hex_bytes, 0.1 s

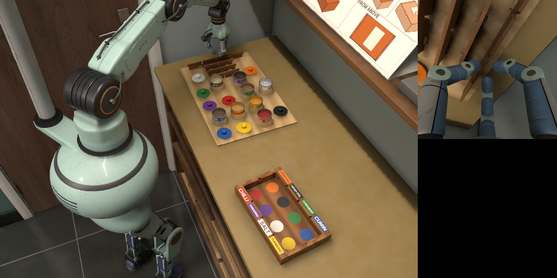R 4 1030 1398, 0 100 0, -33 0 94, 21, tips 0 -20 147, 16 9 146, -16 9 146. Base. Camera 1090, -3 75 66, 100 4 0

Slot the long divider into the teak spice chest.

8057FA84C800800800E3B8008497FD7CD7DF8098337DF809800800800
